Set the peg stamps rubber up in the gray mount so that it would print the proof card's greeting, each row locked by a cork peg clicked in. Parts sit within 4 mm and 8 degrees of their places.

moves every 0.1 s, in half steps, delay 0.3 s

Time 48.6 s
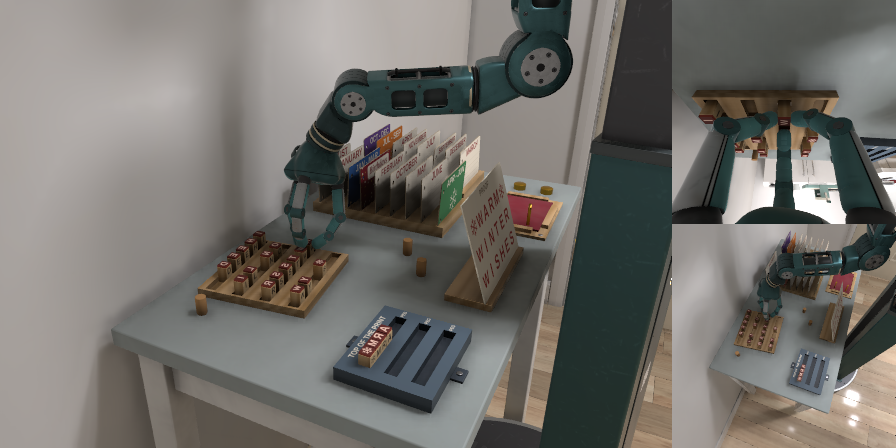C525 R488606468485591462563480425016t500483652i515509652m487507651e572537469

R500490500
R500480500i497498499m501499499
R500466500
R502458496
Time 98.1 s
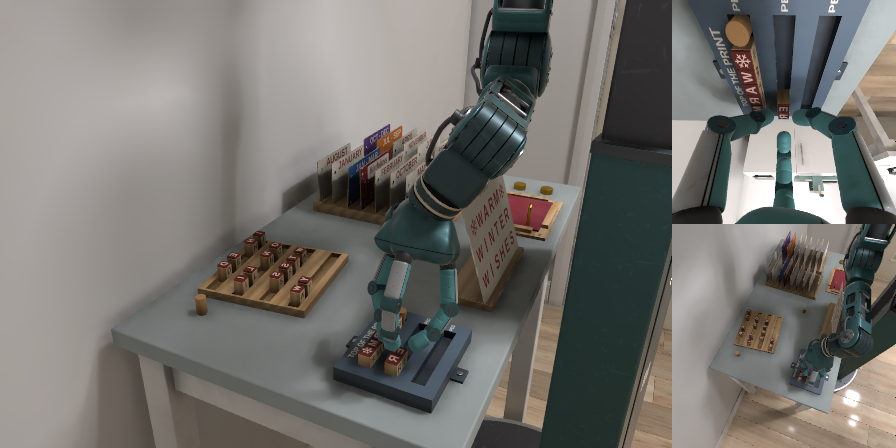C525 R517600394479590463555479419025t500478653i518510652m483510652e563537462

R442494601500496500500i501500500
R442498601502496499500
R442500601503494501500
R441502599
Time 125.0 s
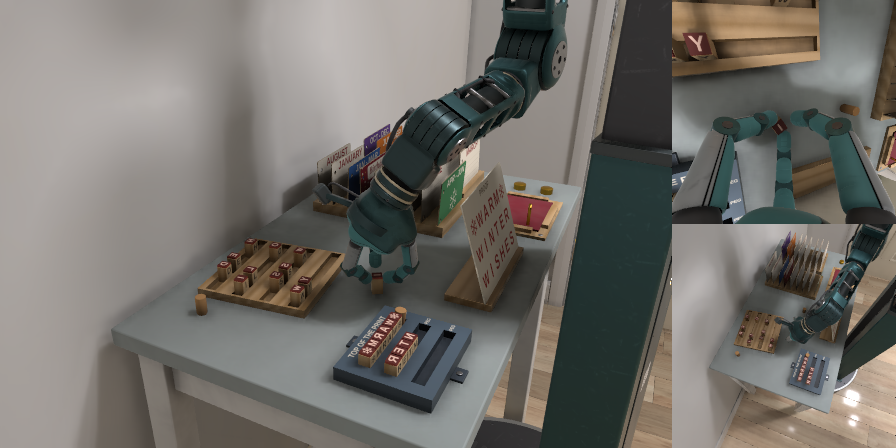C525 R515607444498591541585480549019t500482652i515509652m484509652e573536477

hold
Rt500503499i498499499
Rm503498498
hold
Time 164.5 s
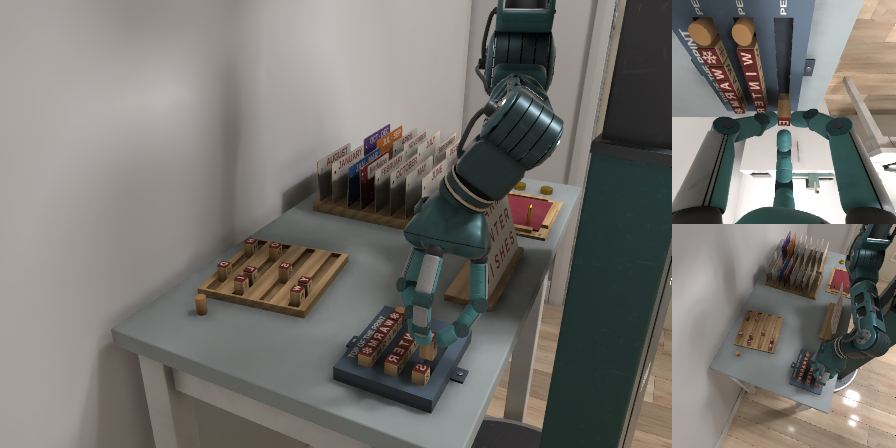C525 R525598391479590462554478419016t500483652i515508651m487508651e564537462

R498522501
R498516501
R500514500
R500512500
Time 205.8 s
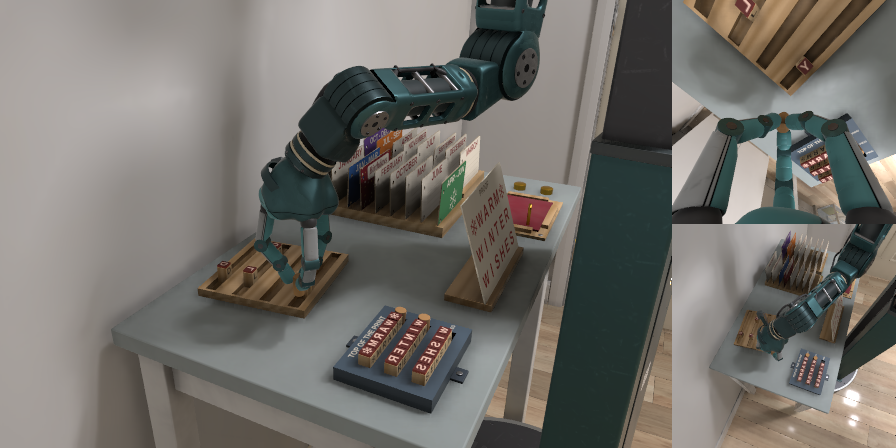C525 R487596422497600497598503482009t500487651i509505650m488507651e557536462

R614506470496488501500
R608508471496488501500
R596510475497488499500
R569510481499492498500
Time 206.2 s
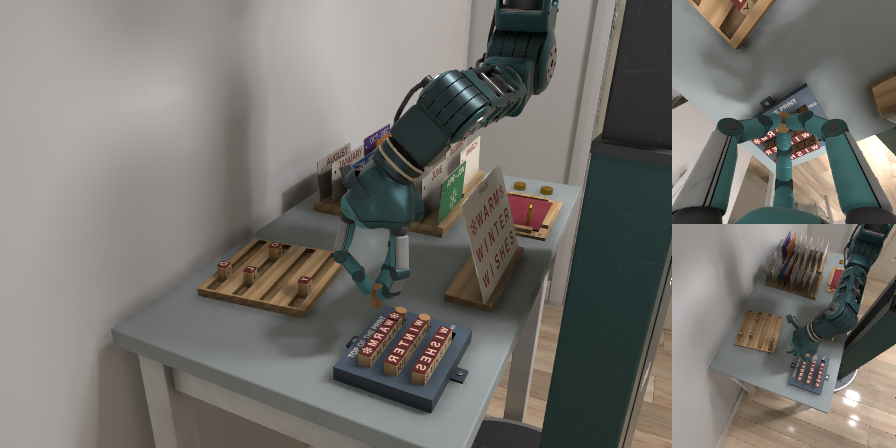C525 R516597414496600495600504494009t500487651i509505650m488507651e568537472

R542510487499496498500
R519506492t500521488i479488485m527483479
R505502497499498498500t500516491i484492490m521486484
Ri484492490m521486484
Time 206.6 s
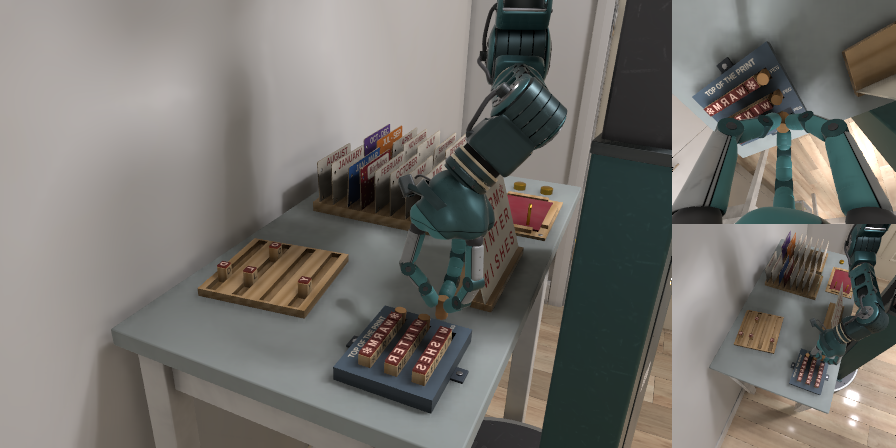C525 R533598410495600494600505501009t500487651i509505650m488507651e568537478

Ri484492490m522486484
R500502500i484492490m521486485
R500512500501500497500i484492490m521486485
R500520500502500496500i484492490m521486485
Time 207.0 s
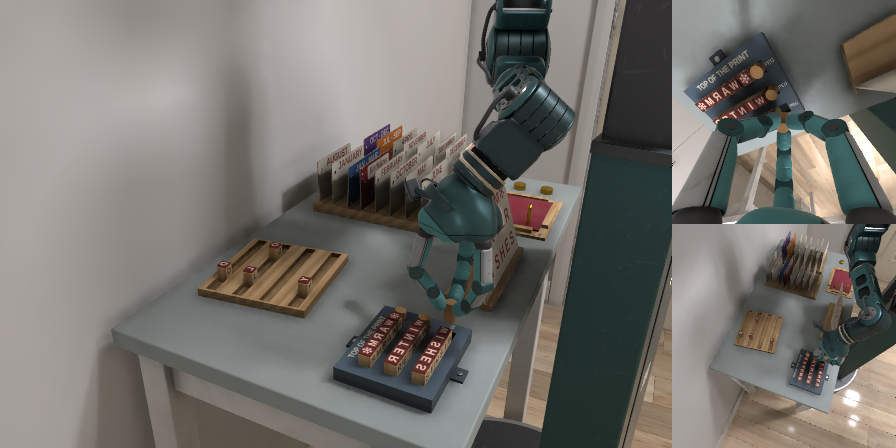C525 R535599409496600493600504502009t500487651i510506650m488507651e568537478

R500520500i484492490m521486485
R499518498m521486485
R499512498m521486485
R499508498m521486485
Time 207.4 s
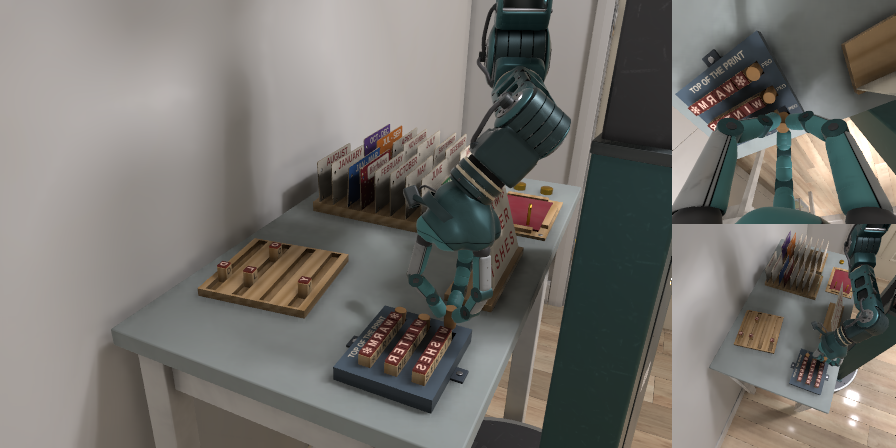C525 R536602409498600494600502502009t500487651i510506650m488507651e568537477

R499508498t499517491m521485485
R499508498t499517491i484492491m521485485
R500510500t499517491i484492491m521485485
R501512502t499519489i481490488m524484482
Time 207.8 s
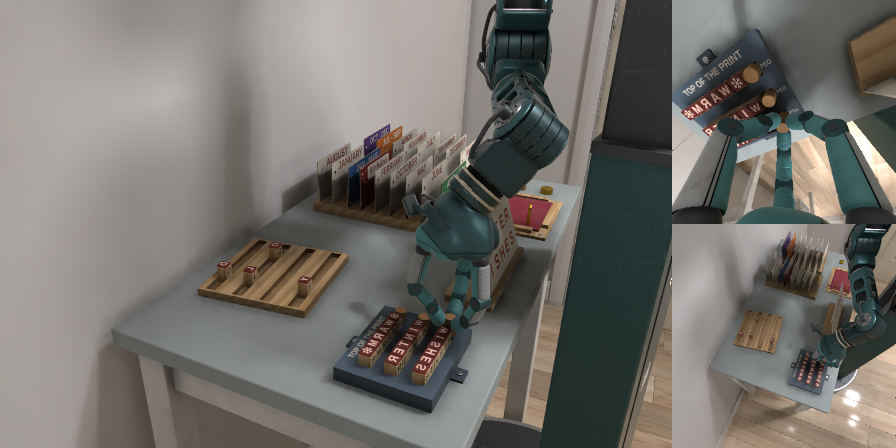C525 R535605409498600494600502502009t500487651i510506650m488507651e568537477

R501514502t499521487i478488485m527482479
R500514500t499524485i476487482m529481476
Rt499524485i476487482m529481476
Ri476487483m529481476
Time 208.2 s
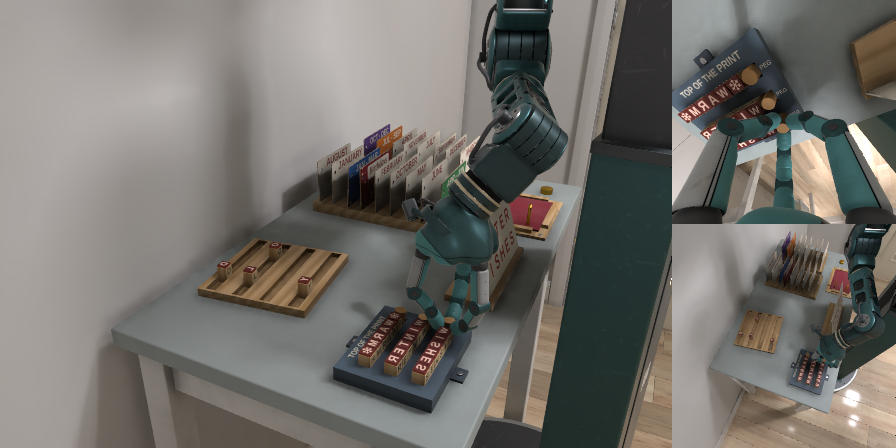C525 R535606409497600494600503502009t500487651i510506650m488507651e568537476

Rt499523485i476487483m529481476
Rt499523485i476487483m529481476
Rt499523486i476487483m529481476
R501506502t499523486i476487483m529481476
R501502502t499518490i482490488m523485483
Rt500506497i493496497m508494496
R500502500t500499500i501500500m499500500
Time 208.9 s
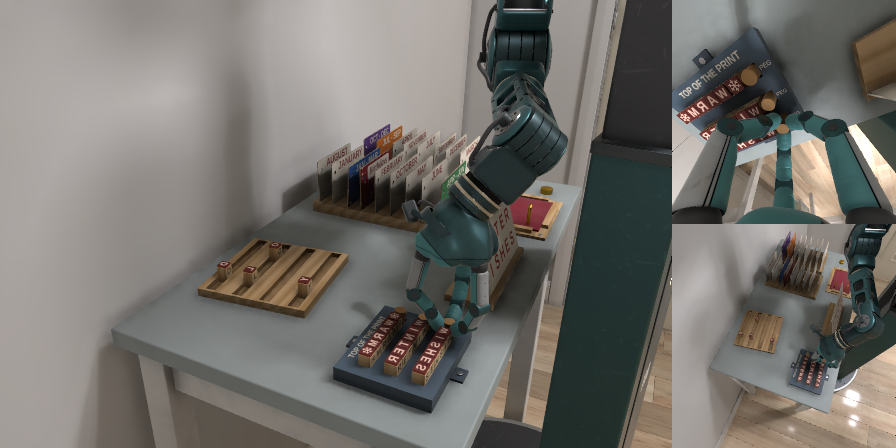C525 R535606409497600493600503502008t500487651i509505650m488507651e568537476

Rt500499500
Rt500499500i501501500m499501500
Rt500498500i502501500m499501500
Rt500497500i503501500m498501500
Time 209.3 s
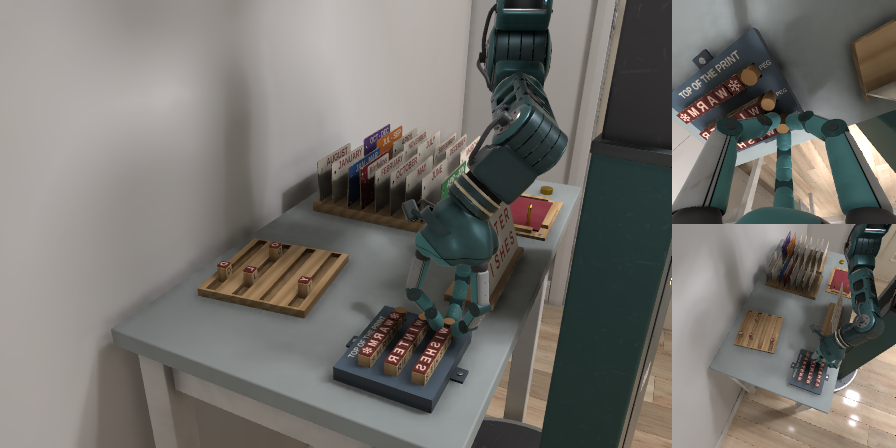C525 R535606409497600494600503502010t500486651i510506650m487507651e568537476

Rt500497499m498501499
Rt500499499
hold
Rt500499501i503502501m498501501
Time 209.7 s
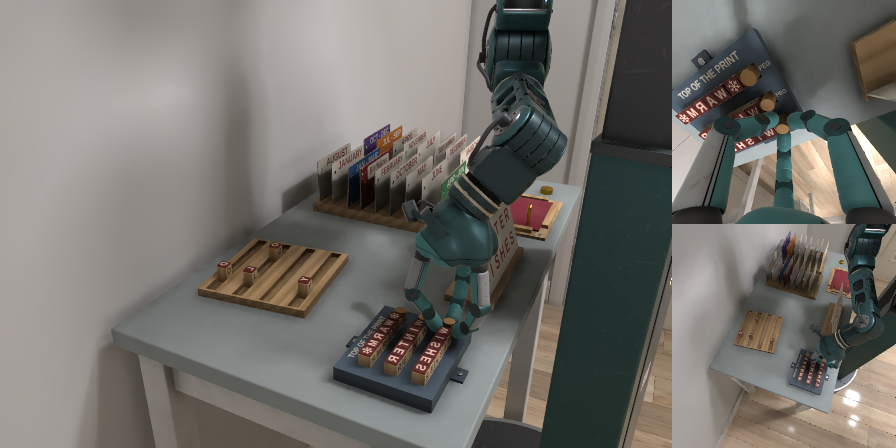C525 R535607409498600494600502502016t500483651i512507650m485509652e568537476

R500498500t500497501i504502501m498501501
R500494500i504502501m498501501
R500488500i503502501m498501501
R501482502t500499501
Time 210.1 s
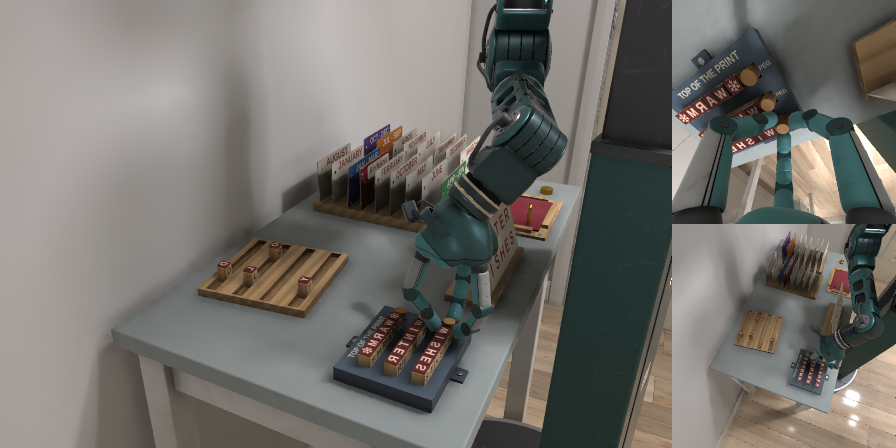C525 R535607409498600494600503502019t500482651i514508650m484509651e568537476

R501480502t500499501i502501501
R500482500
R500490500t500499500
hold
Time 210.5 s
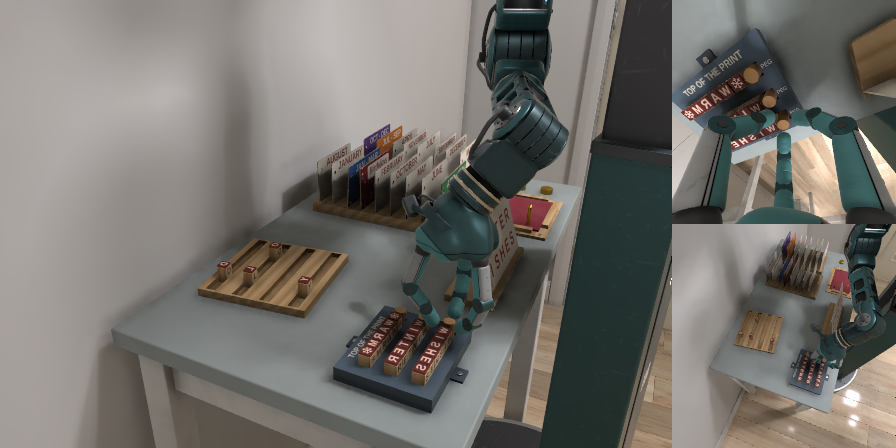C525 R535604409498600494600503502025t500479652i518510652m482511652e568537477

hold
hold
R503496498t500505500i496498500m504498500
R508494497
R508496497m504498500
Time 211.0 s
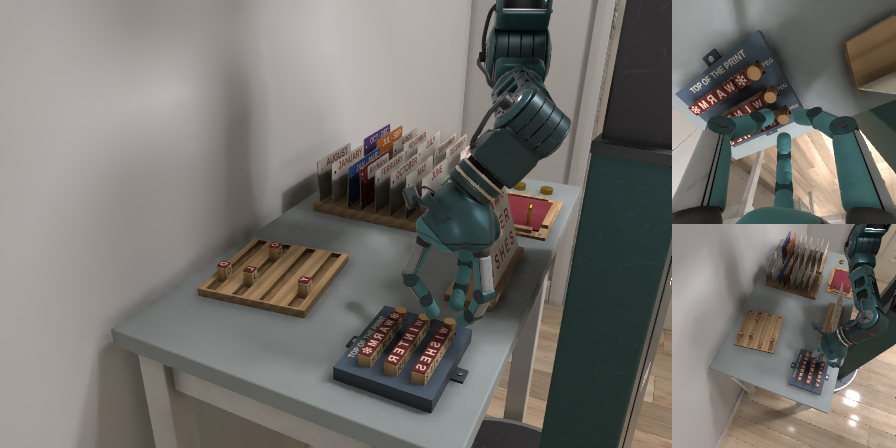C525 R535602409498600494600502502027t500478652i519511652m481511652e568537477

R508500497t500505500i496498500m504497500
Rt500505500i496498500m504497500
Ri496498500m504497500
R500504500t500505500i496498500m505497500
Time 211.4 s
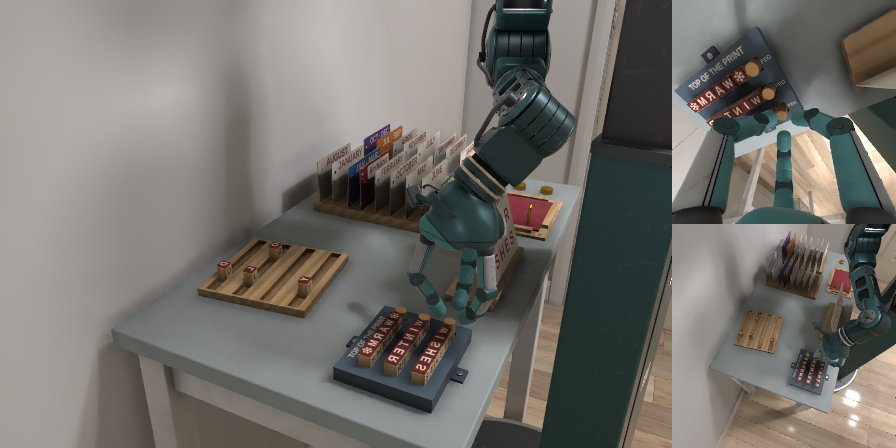C525 R537601409498600494600503502019t500482652i516509652m485509652e568537477

R500508500t500505500i496498500m505497500
R500510500t500505500i496498500m505497500
R498512501t500505500i496497500m505497500
R497512502t500505500i496497500
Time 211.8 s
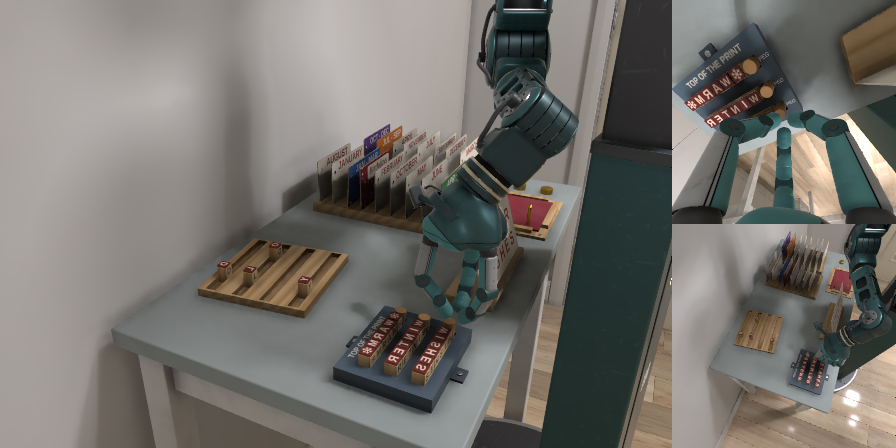C525 R537601408498600494600503502009t500487652i512507652m489506653e567537477

R499516506i495497500m504498499
R500520507t500501499i495497497m506496496
R499520506t500508496i488493493m514492492
Rt500513493i481489487m520488487
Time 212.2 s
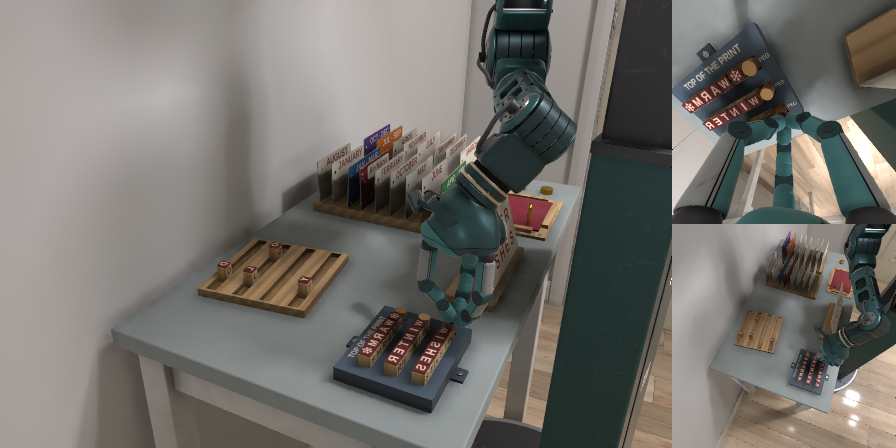C525 R537603408497600493600503502000t500494652i509505653m492504654e567537477

Rt500516491i477487484m524486483
hold
hold
R499514506
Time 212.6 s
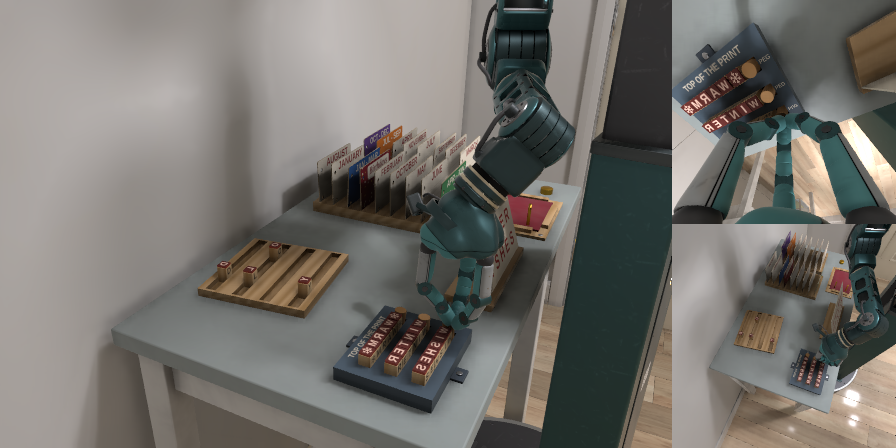C525 R536604408497600493600503502000t500495652i508505653m494504653e568537477

R496514505
hold
hold
hold
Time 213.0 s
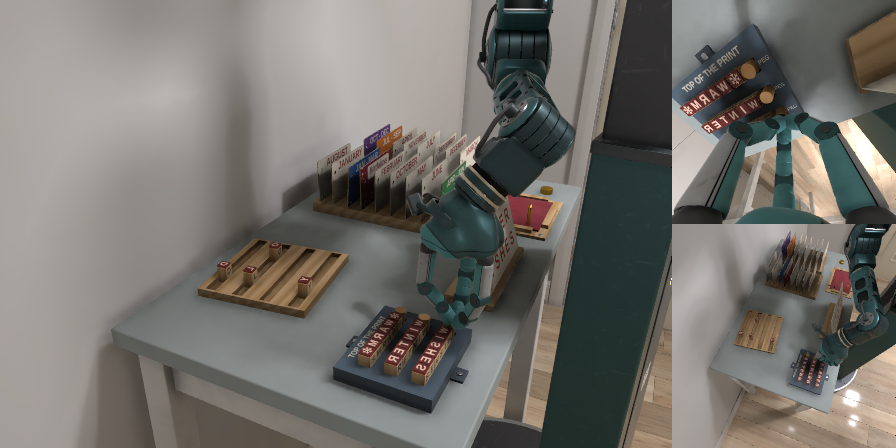C525 R536604409497600493600503502000t500495651i507504653m494503653e568537477

R501506502
R503496501t500515492i479488485
R502484499t500508495i486492490m515491489
R501474497t500503498i494496496m507496495
